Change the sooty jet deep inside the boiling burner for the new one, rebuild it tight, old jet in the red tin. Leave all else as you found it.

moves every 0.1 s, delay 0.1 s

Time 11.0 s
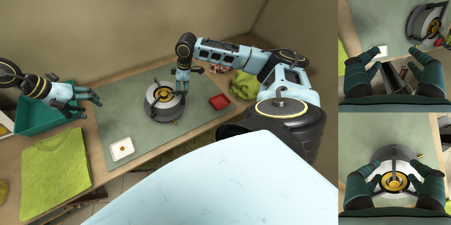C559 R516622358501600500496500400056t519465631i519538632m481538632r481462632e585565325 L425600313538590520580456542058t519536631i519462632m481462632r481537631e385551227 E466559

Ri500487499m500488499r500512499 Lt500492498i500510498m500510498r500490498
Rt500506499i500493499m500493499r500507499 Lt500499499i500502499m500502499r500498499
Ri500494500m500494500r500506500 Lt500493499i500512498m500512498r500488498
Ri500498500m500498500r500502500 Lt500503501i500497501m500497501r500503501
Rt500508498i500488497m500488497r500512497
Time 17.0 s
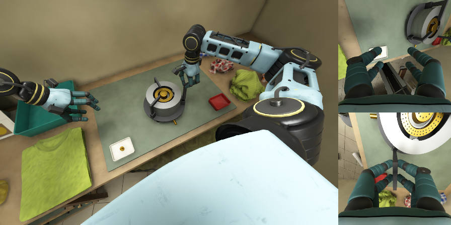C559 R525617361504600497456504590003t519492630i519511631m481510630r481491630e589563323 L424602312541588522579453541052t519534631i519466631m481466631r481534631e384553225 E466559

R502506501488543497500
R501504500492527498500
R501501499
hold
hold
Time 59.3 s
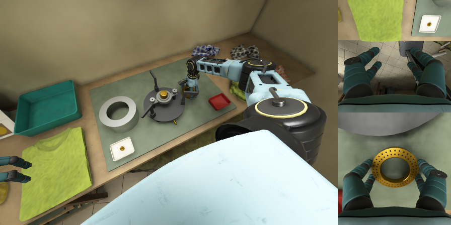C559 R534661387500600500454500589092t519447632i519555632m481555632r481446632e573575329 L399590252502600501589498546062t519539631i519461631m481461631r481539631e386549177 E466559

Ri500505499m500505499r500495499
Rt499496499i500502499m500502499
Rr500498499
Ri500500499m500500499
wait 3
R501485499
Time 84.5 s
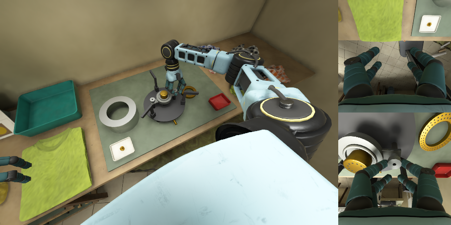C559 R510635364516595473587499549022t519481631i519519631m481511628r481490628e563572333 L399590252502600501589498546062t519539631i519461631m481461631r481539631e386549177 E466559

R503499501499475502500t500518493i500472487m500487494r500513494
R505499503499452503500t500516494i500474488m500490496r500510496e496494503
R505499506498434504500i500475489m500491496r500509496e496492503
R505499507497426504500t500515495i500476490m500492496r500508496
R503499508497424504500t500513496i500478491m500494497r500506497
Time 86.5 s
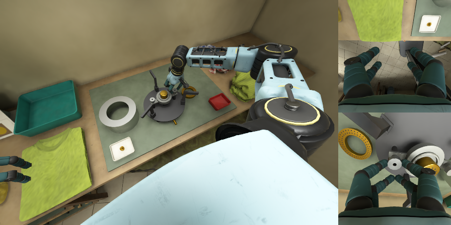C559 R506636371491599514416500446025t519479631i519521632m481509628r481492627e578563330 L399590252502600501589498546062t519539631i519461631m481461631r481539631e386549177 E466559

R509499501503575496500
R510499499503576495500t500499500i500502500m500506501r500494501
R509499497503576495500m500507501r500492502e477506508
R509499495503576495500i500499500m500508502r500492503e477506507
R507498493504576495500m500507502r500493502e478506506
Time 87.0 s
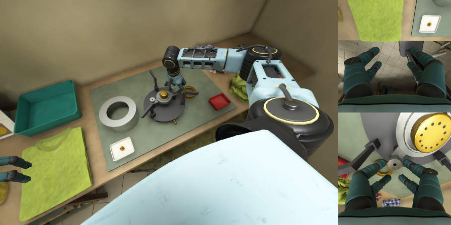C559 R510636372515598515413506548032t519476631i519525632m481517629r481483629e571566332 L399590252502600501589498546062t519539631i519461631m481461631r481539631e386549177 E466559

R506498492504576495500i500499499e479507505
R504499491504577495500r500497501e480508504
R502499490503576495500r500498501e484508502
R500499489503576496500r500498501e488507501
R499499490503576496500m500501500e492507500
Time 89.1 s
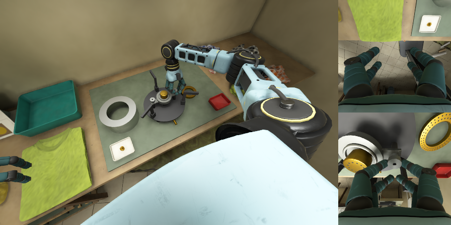C559 R510635364515595473587500549022t519481630i519519630m481507626r481495626e563571333 L399590252502600501589498546062t519539631i519461631m481461631r481539631e386549177 E466559

R502499501500487501500t500520492i500471486m500485492r500515492
R504499503499464502500t500519492i500472487m500487493r500513493
R505499505498442503500t499518493i500473488m500488494r500512494
R505499507498430504500t499517494i500475490m500489495r500511495
R504499508497425504500i500476490r500510495e502492502
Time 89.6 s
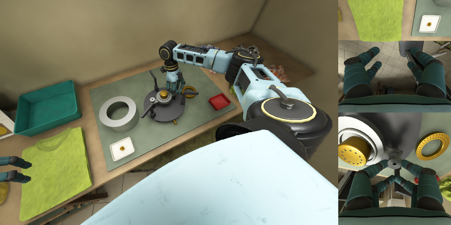C559 R512635366523595480559502581021t519482630i519519630m481507626r481496626e562571334 L399590252502600501589498546062t519539631i519461631m481461631r481539631e386549177 E466559

R502499508497424505500t500516494m500490495r500509495e507491501
R500500508497424504500t500515495i500478491m500492496r500508496e510491500
R498500508497424504500t500514495i500480492m500493497r500507497e514492498
R496500507497424504500m500494497r500506497
R494500506496424504500t500513496i500482494m500495498r500505498
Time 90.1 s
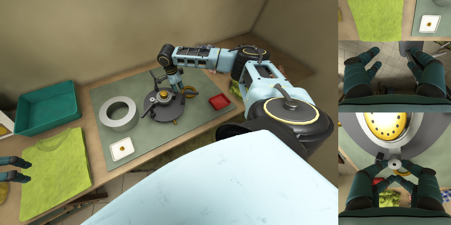C559 R512635370525597506455506589022t519481631i519519630m481507627r481495627e565568334 L399590252502600501589498546062t519539631i519461631m481461631r481539631e386549177 E466559

R493500505496424504500t500512496i500483494r500504498
R492499503497424504500m500496498
R492499501497423505500t500511496i500484494m500497498r500503498
R491499499497423505500i500485495m500498499r500502499e518492494
R492499497497424504500t500511497e514493495
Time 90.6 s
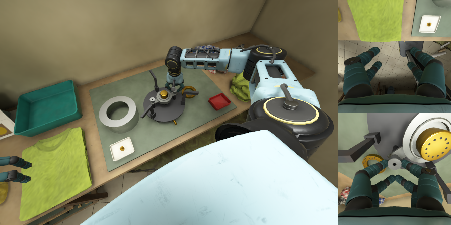C559 R508636372503598518400503499022t519481631i519519630m481508627r481495627e574565331 L399590252502600501589498546062t519539631i519461631m481461631r481539631e386549177 E466559

R492499495497424504500m500497499e511493496
R495499495499450503500t500505499i500492498m500499500r500501500
R500499498500497501500t500499500i500499500m500500499r500501500
R505499501502540498500t500498500i500502500m500502500r500498500
R508500502502565496500t500496500i500504500m500504500r500496500
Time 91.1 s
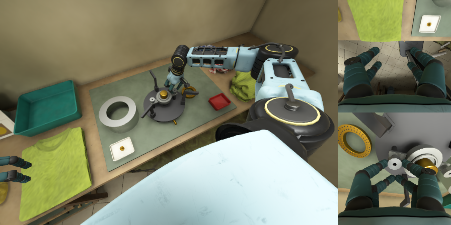C559 R506635371489598513421499439025t519480631i519521631m481509627r481494627e578563330 L399590252502600501589498546062t519539631i519461631m481461631r481539631e386549177 E466559

R509499502503574495500t500496499i500504499m500504500r500495500
R509499500503576495500
R509499498504577495500t500500499i500499500m500507502r500491502e478505508
R509499496504576495500t500501501i500499501m500509503r500490503
R508498494504576495500m500509503r500490503
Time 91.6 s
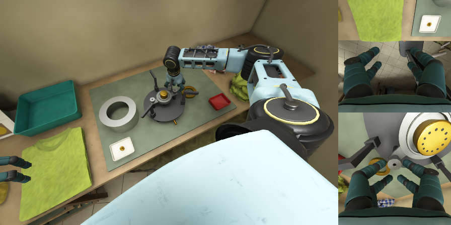C559 R510635372513598516408506539032t519476630i519524631m481515628r481486628e572566332 L399590252502600501589498546062t519539631i519461631m481461631r481539631e386549177 E466559

R507499492503576496500r500493502
R505499491503576496500m500504501r500495501
R503499490503576495500
R501499490503576495500i500501500e485506502
R499499490503576495500e490504501
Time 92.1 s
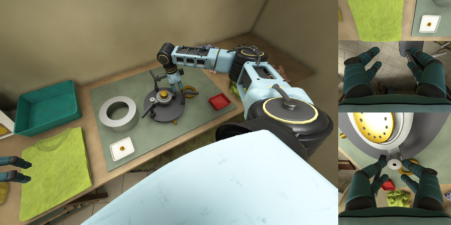C559 R512635368527596496493506600030t519477631i519523632m481523631r481477631e564569334 L399590252502600501589498546062t519539631i519461631m481461631r481539631e386549177 E466559

R498499491503576495500e494504500
R496499491503576495500e499505499
R496499493503563496500t500506499i500494499m500496500r500504500
R497499496502540497500
R499499498501518499500t500505500i500494500r500504501
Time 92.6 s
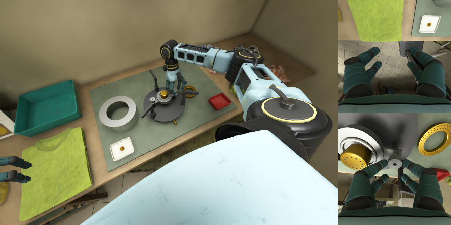C559 R511635364517595475582500557026t519479631i519522631m481521631r481478631e562571334 L399590252502600501589498546062t519539631i519461631m481461631r481539631e386549177 E466559

Rt500501500i500499500m500501500r500500501
Rt500509497i500487496m500489497r500511496
Rt500516493i500475489m500478491r500522490
R502500500500487501500t500520491i500469485m500473487r500527486
R504499502499463502500t500518492i500472486m500483491r500517491
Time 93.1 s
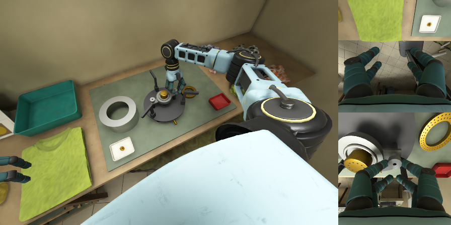C559 R510635364516595473587500549022t519482631i519520631m481507626r481494626e563571334 L399590252502600501589498546062t519539631i519461631m481461631r481539631e386549177 E466559

R506499505498441504500t500518493i500473488m500489495r500511495
R506499507497429504500t500516494i500475489m500491496r500509496
R504499508497425504500i500476490m500492497r500508497e501492502
R502499509497424504500t500515495i500477491m500493497r500507497
R500500509497424505500t500514495i500478491m500494497r500506497
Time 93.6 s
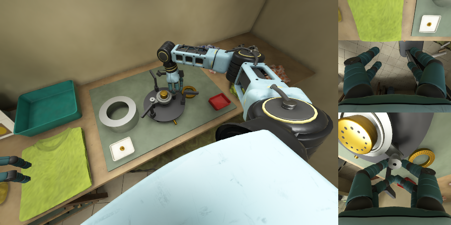C559 R512635367528596490519505598021t519482630i519519631m481506626r481494626e562570334 L399590252502600501589498546062t519539631i519461631m481461631r481539631e386549177 E466559

R498500508497424505500t500513496i500480493m500495498r500504498
R496500507497424504500t499512496i500482494m500497499r500503499
R494500506497424504500i500484494m500498499r500502499
R493500504497424504500t500511497i500485495m500499500r500501500e520491495
R492500503497424504500t500510497i500486495m500501500r500499500e519490495
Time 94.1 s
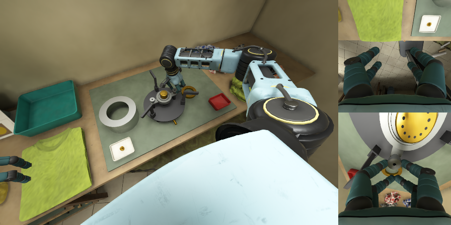C559 R511635371518597514421506561022t519481631i519519631m481507627r481494627e568567333 L399590252502600501589498546062t519539631i519461631m481461631r481539631e386549177 E466559

R492499501497424504500t500516494i500478491m500493496r500507496
R491498499497424504500t500522490i500469484m500483490r500516490
R492498497497424504500t500522490i500468484r500517490
R492497495497423504500t500523490i500467483m500483491r500517491
R494496494498437504500
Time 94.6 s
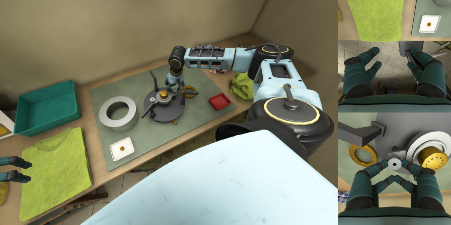C559 R506635372493599516410501457021t519482631i519519631m481505626r481495626e577564330 L399590252502600501589498546062t519539631i519461631m481461631r481539631e386549177 E466559

R496496495499460503500
hold
Rt500521491m500484491r500516491
Ri500468484m500485491r500515491
hold
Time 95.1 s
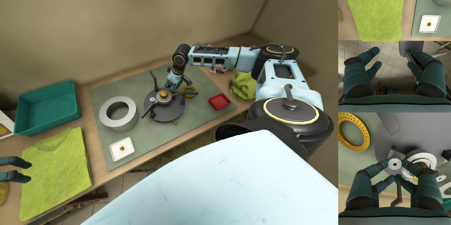C559 R505635371484598509439498421021t519482631i519519631m481505627r481495626e579563329 L399590252502600501589498546062t519539631i519461631m481461631r481539631e386549177 E466559

R500497499
R500486498t500520492i500469485m500486492r500514492
R500474494
R499468478500502500500
R500472460500504500500
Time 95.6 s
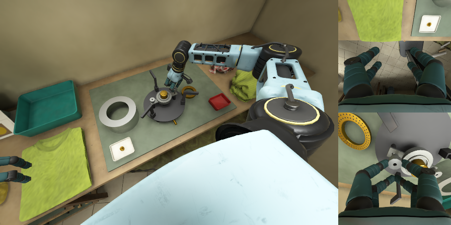C559 R505630370484598509438498421021t519482631i519519631m481505627r481495626e580562329 L399590252502600501589498546062t519539631i519461631m481461631r481539631e386549177 E466559

R502491443500506500500
R508509434500507500500
R520524434500508500500
R533530438500508500500
R542538447500507500500
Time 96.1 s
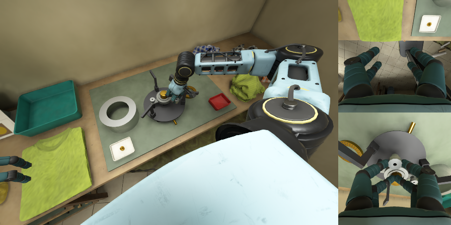C559 R508630347485598512432499427021t519483631i519519631m481505627r481495626e588560324 L399590252502600501588498546062t519539631i519461631m481461631r481539631e386549177 E466559

R544544456499506500500t499519492i501470485m500487492r500513492
R535552469499504500500
R523556481499503500500
R511549490
R505537495t500520492i501468484m500486492r500514492
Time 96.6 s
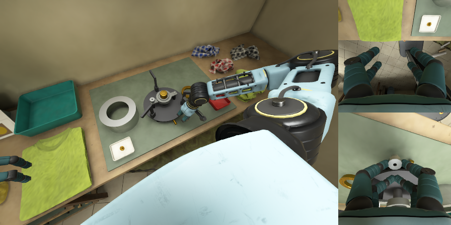C559 R522650333486598513426498432021t518483631i519519631m481506627r481495626e597559317 L398590253502600501589498546062t519539631i519461631m481461631r481539631e385549178 E466559

R502521497
R501510498t500515494i500475489m500489494r500511494
Rt500505498i500491497m500496498r500504498
Rt500499500i500501500m500501500r500499500
R500500500t500497500i500503500m500503500r500497500
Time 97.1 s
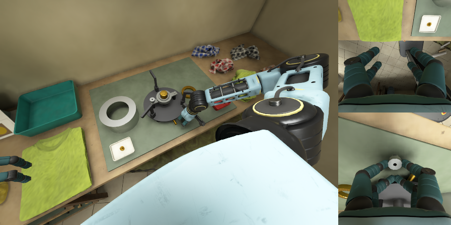C559 R523658332486598513426498433022t518482631i519520631m481506627r481494627e595563318 L399590253502600501589498546062t519539631i519461631m481461631r481539631e386549177 E466559

Rt500495500i500505500m500505500r500495500
Rt500491500i500507499m500514502r500486502
Rt500495500i500505499m500515503r500485503
Ri500502500m500513503r500487503
Rm500508502r500492502
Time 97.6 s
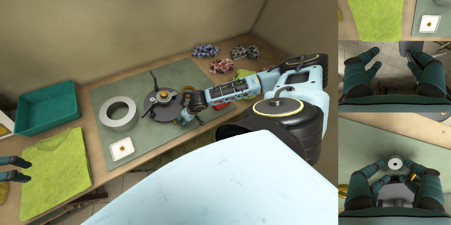C559 R523658332486598513426498433038t518474631i519527631m481520629r481481629e595563318 L399590253502600501589498546062t519539631i519461631m481461631r481539631e386549177 E466559

Ri500499500
Ri500499500r500497501
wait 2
R500485499
R499469500
R493450503500503500500
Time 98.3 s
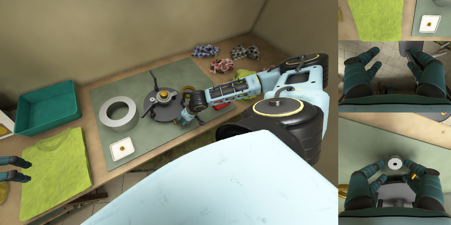C559 R523657332486598513426498433037t518474631i519527631m481525630r481474631e595563318 L399590253502600501589498546062t519539631i519461631m481461631r481539631e386549177 E466559

R485441507500506499500i500499500r500501500
R472441514501512499500t500504500i500492499m500493499r500507499e489494513
R460447521501517499500t501500500i500499500m500500501r500501500e472504525
R448460527501522499500t500506499i500490498m500491498r500509498e455512536
R441471531500525498500t500500501i500502501m500502501r500498501e441517540
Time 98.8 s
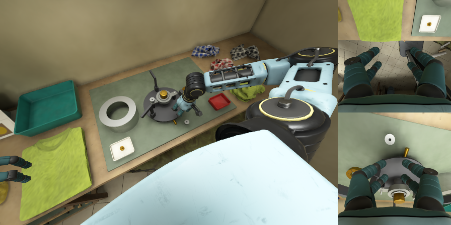C559 R515635336488598515419499442031t518476631i519523631m481522630r481477630e594559320 L398590253502600501589498546062t519539631i519461631m481461631r481539631e385549178 E466559

R436480533501527498500t500499501r500497501e433518538
R434484533501527499500i500505501e426513533
R435489532501527499500t500499500e425512525
R439495530501526499500e428510517
R455507522501520499500m500501500e443509509
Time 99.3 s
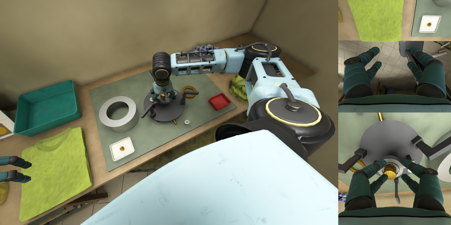C559 R489626350498598517403502476033t519475631i519524631m481524631r481476631e567565334 L399590252502600501589498546062t519539631i519461631m481461631r481539631e386549177 E466559

R472517513501512500500e463509503
R488517506e483508500
hold
hold
hold
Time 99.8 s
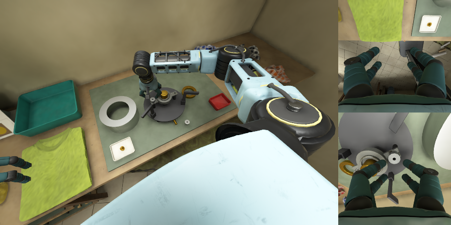C559 R477631356502598517400503494033t519475631i519525631m481525631r481476631e552568336 L399590252502600501589498546062t519539631i519461631m481461631r481539631e386549177 E466559

hold
hold
R502504500
R503509500
R503513501
R502514500
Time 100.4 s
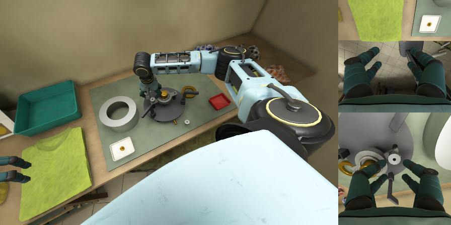C559 R477632356502598518400503493033t519475631i519525631m481525631r481475631e552569336 L399590252502600501589498546062t519539631i519461631m481461631r481539631e386549177 E466559

R501511500
hold
hold
hold
R501500499t500505500i500494500m500495500r500505500
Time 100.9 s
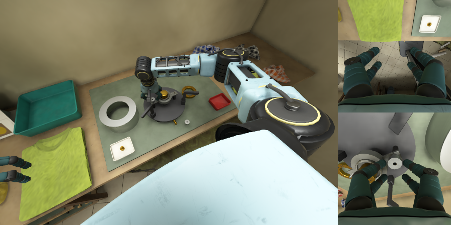C559 R477636356502598518400503493033t519475631i519525631m481525631r481475631e552570336 L399590252502600501589498546062t519539631i519461631m481461631r481539631e386549177 E466559

hold
Rt500505500i500494500m500495500r500505500
Rt500506500i500499500m500495500r500505500
Rt500501500m500495500r500505500
Rt500507497i500488496m500490497r500509497
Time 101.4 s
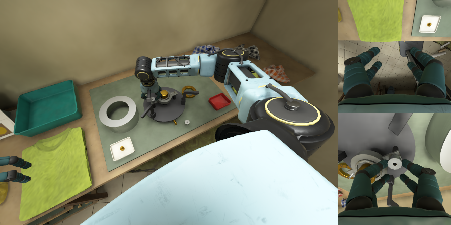C559 R477636356502598518400503493024t519481632i519521632m481518631r481482631e552570336 L399590252502600501589498546062t519539631i519461631m481461631r481539631e386549177 E466559

Rt500519492i500469486m500474487r500526487
Rt500528485i500457473m500463475r500537475
Rm500472479r500529479
Rt500525487i500461476m500477484r500523484
Rt500524488i500462478m500479486r500521486
Ri500463478
Rt500523489m500480487
hold
Ri500464479r500520487
R500499499500497500500
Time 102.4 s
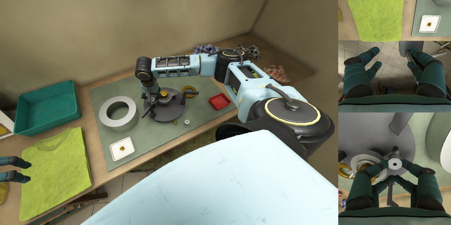C559 R477636356501598518400503493020t519483630i519519631m481505626r481495626e552570336 L399590252502600501589498546062t519539631i519461631m481461631r481539631e386549177 E466559

R500499499500492501500
R498499499499482502500
R497499499499472502500
R496499497499458503500
R495499496499443504500
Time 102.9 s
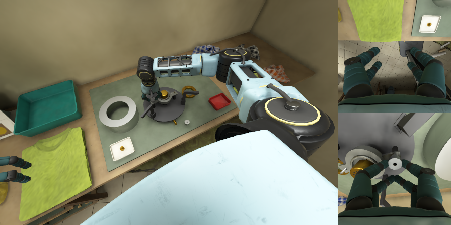C559 R476636356496598517404501471020t519483630i519519631m481505626r481495626e553570335 L399590252502600501589498546062t519539631i519461631m481461631r481539631e386549177 E466559

R494499494498432504500
R495498492498426505500t500522489e509494500
R497498491498424505500t500517493i500471486m500487493r500513493e506495500
R499498490498424505500t500513495i500476489m500492496r500508496e500496501
R501498489498423505500t500511497i500479492m500495498r500505498
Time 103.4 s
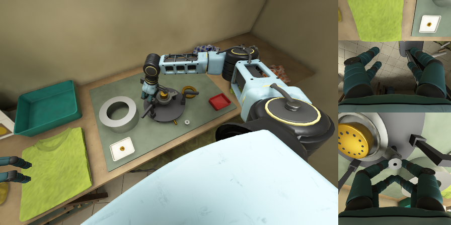C559 R473636353480598501471495404020t519483630i519519631m481505626r481495626e558569335 L399590252502600501589498546062t519539631i519461631m481461631r481539631e386549177 E466559

R503498489498423505500t500509497i500482493m500498499r500502499
R503498493498449504500t500505499i500491497m500499499r500502499
R502499499499496501500t500501500i500500499m500499500r500501500
R501500504501540498500t500498500i500502500m500501500r500499500
R501500507502565496500t500496500i500504500m500503500r500496500e506497500
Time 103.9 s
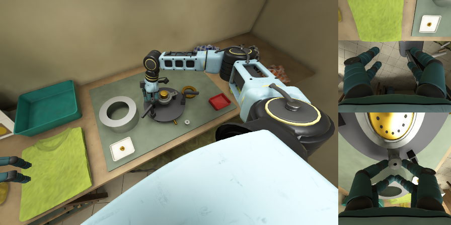C559 R474636351480597485536493407024t518481631i519521632m481507627r481493627e556569335 L399590252502600501589498546062t519539631i519461631m481461631r481539631e386549177 E466559

R501500508502574495500t500495499i500504499m500510501r500490501
R503499508502576496500t500495500i500503500m500512503r500488503
R504500507502576496500t500498500i500501500m500511503r500489503
R506500506502576496500t500500501i500499500m500508502r500492502
R507500505502576496500m500505501r500495501e484504501
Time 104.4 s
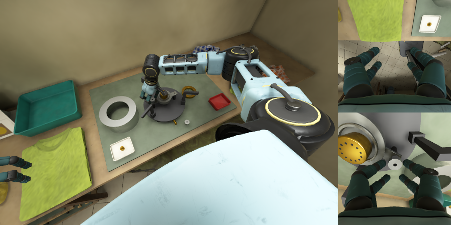C559 R474636355484598509437497422034t518475631i519525631m481519630r481481630e558568335 L399590252502600501589498546062t519539631i519461631m481461631r481539631e386549177 E466559

R509499504502576495500m500504501r500497501e480504501
R509499502502563496500t500505500i500495500m500497501r500503501e481503501
R506499501502540498500i500495500
Rt500505500i500495500m500495500r500505500
Rt500505498i500491497m500492497r500508497
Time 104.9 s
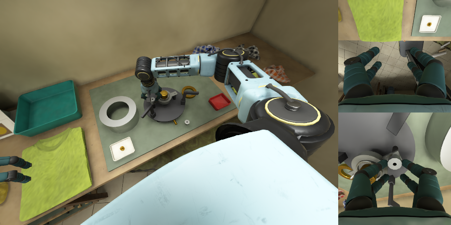C559 R478636356502598518400502499026t518479631i519522631m481520631r481480631e552570336 L399590252502600501589498546062t519539631i519461631m481461631r481539631e386549177 E466559

Rt500516493i500475489m500477489r500523489
Rt500525488i500463479m500467480r500533480
R499499499499487500500t500520491i500468484m500478488r500522488
R496499497499463502500t500514494i500476489m500492496r500508496
R494499496498442503500t500515494i500475488m500491495r500509495
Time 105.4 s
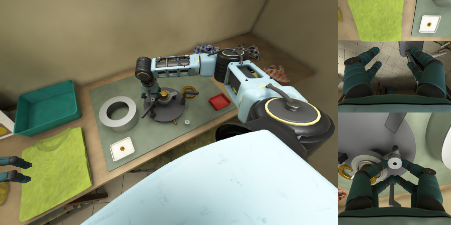C559 R477636356501598518400502494022t518482630i519520631m481505625r481495625e551570335 L399590252502600501589498546062t519539631i519461631m481461631r481539631e386549177 E466559

R493498494498429505500t500516493i500473487m500489494r500511494
R494498492498425505500t500517493i500472486m500488493r500512493
R495498491498423505500i500472487m500488494r500512494e511494500
R497498490498423505500
R499498489498423505500
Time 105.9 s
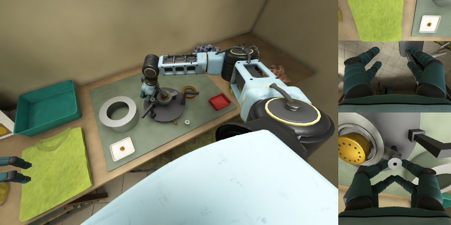C559 R474636354482598506452496413022t518482630i519520631m481506626r481495626e558569335 L399590252502600501589498546062t519539631i519461631m481461631r481539631e386549177 E466559

R502498489497424506500
R504498489497424506500
R505498493498450504500t500508498i500485495m500494497r500506497
R503498499500496501500t500500501i500500499m500500499r500500499
R502499504501539497500t500498500i500502500m500502500r500498500e505496500
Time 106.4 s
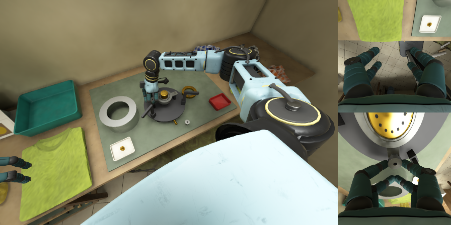C559 R474636350481597484543493410023t518481630i519521631m481506626r481494626e557569335 L399590252502600501589497546062t519539631i519461631m481461631r481539631e387549177 E466559

R502500507501564496500t500497499i500503499m500503500r500497500e506496500
R502500508502573496500i500503500r500497500e504497500
R503500508502575496500t500498500i500501500m500502500e499501500
R504499508502576496500m500503501r500497501e493501501
R505500507502576496500m500509503r500491503
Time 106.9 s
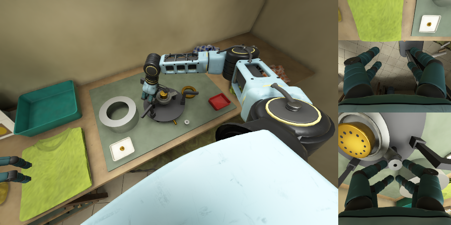C559 R474636354481598505456496410030t518478630i519524631m481509626r481490626e558568336 L399590252502600501589498546062t519539631i519461631m481461631r481539631e386549177 E466559

R507500505502576496500t501500501m500511504r500489504
R509500503502576495500t501499501m500510503r500490503
R508499502502563496500t501503501i500496501m500501503r500499503
R505499501502540498500t500504500i500496500m500498501
R503499500501518499500t500505500i500495500m500497501r500503501
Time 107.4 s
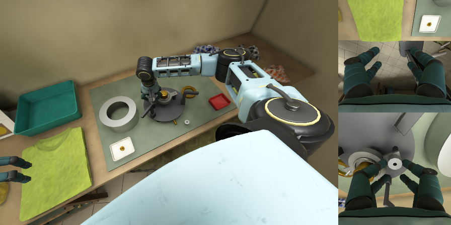C559 R477636356501598517400502491027t519478631i519522631m481519631r481481631e552570336 L399590252502600501589498546062t519539631i519461631m481461631r481539631e386549177 E466559

Rt500505499i500492498m500493498r500507498
Rt500515494i500477490m500478490r500522490
Rt500523489i500465481m500468481r500532481
R499499499500487501500t500519492i500470485m500479488r500521488
R496499498499464502500t500515494i500474489m500489494r500511494e509494501
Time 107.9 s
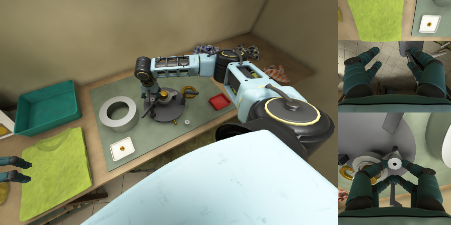C559 R478636356503598518400503500020t518482630i519519631m481505626r481495626e551571335 L399590252502600501589498546062t519539631i519461631m481461631r481539631e386549177 E466559

R494499497498442504500t500513495i500477490m500492496r500509495e515492501
R493499495498430505500t500511496i500479492m500493497r500507497e517493500
R494498493498426505500t500510496i500481492m500494497r500506497e515496499
R495498492498424505500t500509497i500482493m500495498r500505498e511496499
R497498491498424505500m500496498r500504498e506497500
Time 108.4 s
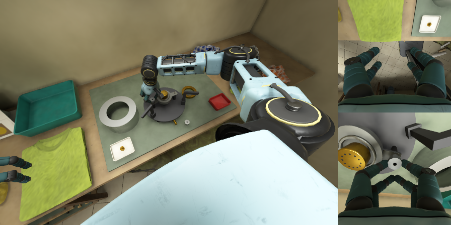C559 R474636355485598510434497425021t518482630i519519631m481506627r481494627e556568335 L399590252502600501589498546062t519539631i519461631m481461631r481539631e386549177 E466559

R499498490498424505500
R501498490498424505500
R503498490498424505500t500509497
R504499493498450504500t500504499i500491497m500498499r500502499
R502499499499497501500t501500500i500500499m500499500r500501500
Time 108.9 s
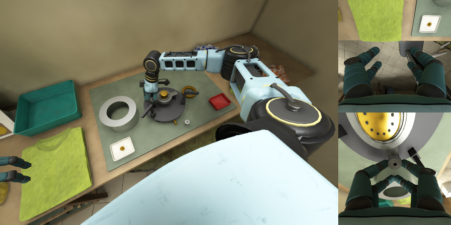C559 R473636351481597486536494407022t518482630i519520631m481506627r481494627e557568336 L399590252502600501589498546062t519539631i519461631m481461631r481539631e386549177 E466559

R501500504500540498500t500498500i500502500m500502500r500498500e505497500
R501500507501565496500t500496500i500504500m500504500r500496500
R502500508502573496500m500504500r500496500
R503499508502575495500t500498500
R504500507502576495500t500500501i500501500m500508502r500492502
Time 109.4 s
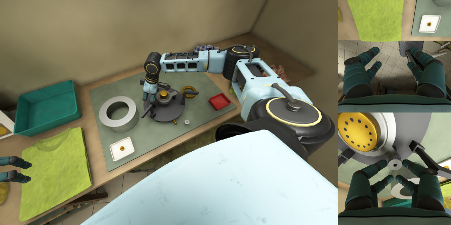C559 R474636353479598500476495403030t519477630i519524631m481510627r481490627e558567336 L399590252502600501589498546062t519539631i519461631m481461631r481539631e386549177 E466559

R505500506502576495500t500500501m500510503r500490503
R507500505503577496500m500510503r500490503e484503501
R509499504503576496500t500499500m500508502r500493502e481503501
R509499502503563496500r500495501e482502501
R506499501502540498500
